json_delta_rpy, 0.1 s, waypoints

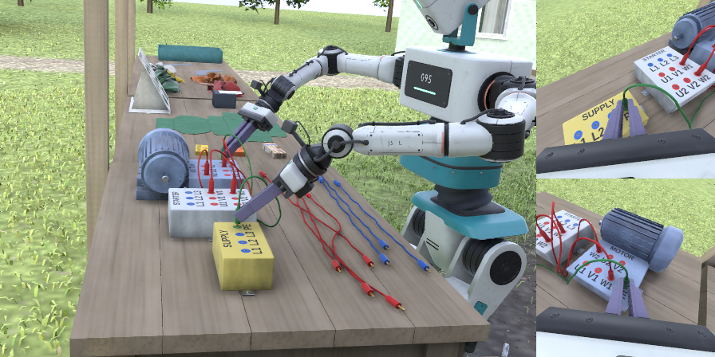R 588 -298 923, 69 18 -70, 26 -97 0, 11. L 689 210 923, 61 -38 -70, -53 -85 0, 12. Base. Camera 1062 1375 1369, -33 -90 -29, -94 32 7

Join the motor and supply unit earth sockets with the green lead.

{"right": {"position": {"x": 0.0, "y": 0.2, "z": -0.7}, "rotation": {"roll": -0.1, "pitch": 0.4, "yaw": 0.0}, "grip": 0.00}, "left": {"position": {"x": -0.6, "y": -0.1, "z": -3.7}, "rotation": {"roll": 0.2, "pitch": 0.4, "yaw": 0.0}, "grip": 0.00}, "base": {"forward": 0.1, "left": 0.0, "turn_left": 0.0}}
